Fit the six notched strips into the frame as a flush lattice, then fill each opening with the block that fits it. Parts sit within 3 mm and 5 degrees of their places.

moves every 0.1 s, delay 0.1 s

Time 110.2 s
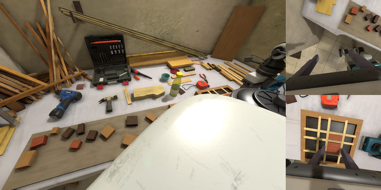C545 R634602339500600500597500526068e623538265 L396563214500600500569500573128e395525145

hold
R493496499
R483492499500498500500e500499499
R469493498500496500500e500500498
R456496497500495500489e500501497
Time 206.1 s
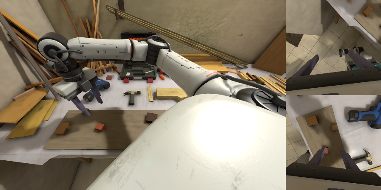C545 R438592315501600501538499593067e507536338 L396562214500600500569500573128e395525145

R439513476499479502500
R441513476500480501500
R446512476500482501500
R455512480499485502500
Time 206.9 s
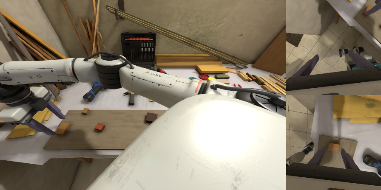C545 R405601301500600500499500600067e479538310 L396562214500600500569500572128e395525145

hold
hold
R501510501500501500500
R501519501500502500500
R500519501500502500500
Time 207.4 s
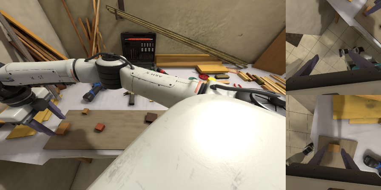C545 R405604301500600500500500600067e479540311 L396562214500600500569500573128e395525145

R500513500
R500507499
hold
hold
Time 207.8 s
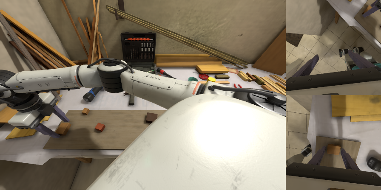C545 R405609301500600500501500600067e480542311 L396562214500600500569500573128e395525145

R500500500500500500460
R500500500500500500460
R500500500500500500460
R500500500500500500460
R500500500500500500490
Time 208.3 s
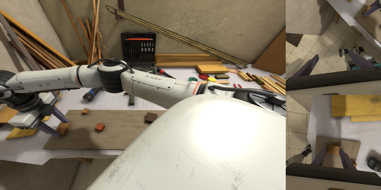C545 R405609301500600500501500600054e480542311 L396562214500600500569500573128e395525145

R500500500500500500490
R500500500500500500490
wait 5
R500492500
R501482500
R506471499
R513465498500499500500
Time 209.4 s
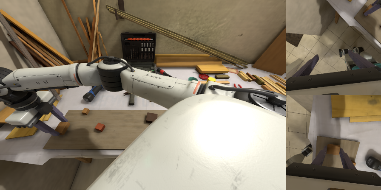C545 R405604301500600500501500600054e480538312 L396562214500600500569500573128e395525145

R527472496500498500500
R540484494499497499500
R542494494
R536499495499498499500
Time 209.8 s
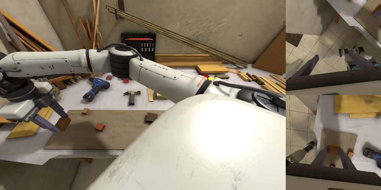C545 R418594299499600500498500600054e491536325 L396562214500600500569500573128e395525145

R526501495
R516501497
R507501499
hold
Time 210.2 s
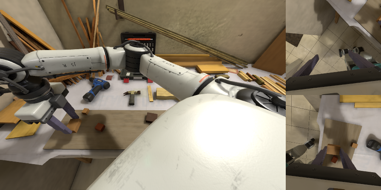C545 R428594298500600500497500600054e496536330 L396562214500600500569500573128e395525145

hold
R500500499 B500500499
B500500492
R500500500 B500500478
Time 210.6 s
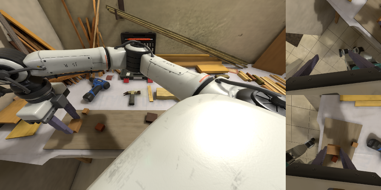C545 R428594297500600500497500600054e496537330 L396562214500600500569500573128e395525146

L500500501 B500500463
R501500502 B500500450
L500500501 B500500439
L500500501 B500500432
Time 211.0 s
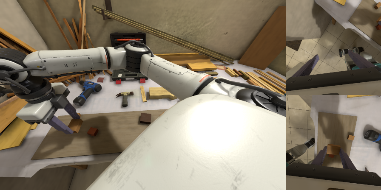C545 R429594298500600500497500600054e499537330 L396562214500600500569500572128e393525148

B500500430
B500500431
B500500435
B500500443
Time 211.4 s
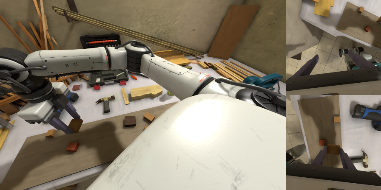C545 R429594298500600499497501600054e499537330 L396562215500600500569500572128e393525148

B500500454
B500500467
L500500499 B500500482
R499500499
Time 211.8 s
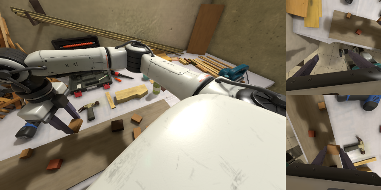C545 R428594298500600499497501600054e496537330 L396562214500600500569500573128e395525146

L500500498
hold
hold
hold
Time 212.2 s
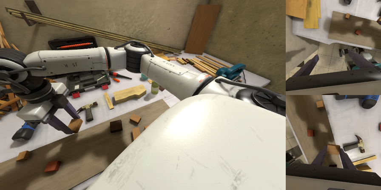C545 R428594297500600500497500600054e496537330 L396562214500600500569500573128e395525145

hold
R508500503
R518500506500499500500
R531500512500498500500
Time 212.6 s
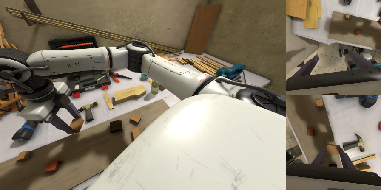C545 R432594299500600500496500600054e499537332 L396562214500600500569500573128e395525145

R542500516500497499500
R548500518500497499500
R551500519499497499500
R552500519499497499500
